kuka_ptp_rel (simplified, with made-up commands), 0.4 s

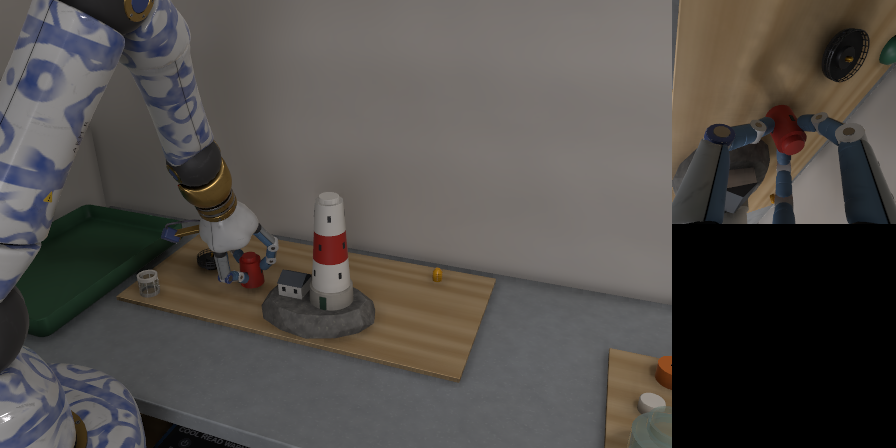R joints 36 28 38 126 -73 16 67, 532 -20 51, 43 -1 -90, 90 -5 43, 31, tips 0 -21 146, 23 13 145, -21 12 146. Torso joints 478. Base. Camera -252 -512 571, 83 35 -44, 38 -92 -2

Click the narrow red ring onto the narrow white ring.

PTP_REL {A1 12.00, A2 -10.58, A3 9.56, A4 2.47, A5 14.00, A6 -1.49, A7 -10.79}
GRIP(16.1)
